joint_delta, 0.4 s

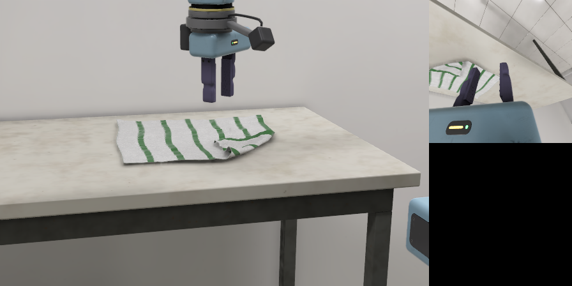R joints -48 33 21 97 -32 62 15, 308 461 998, 2 -1 -100, -68 73 -2, 38. Torso joints 526. Camera -650 718 1188, 93 -25 -26, -26 -97 1

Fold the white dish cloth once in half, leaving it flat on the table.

R597532528483468487277500
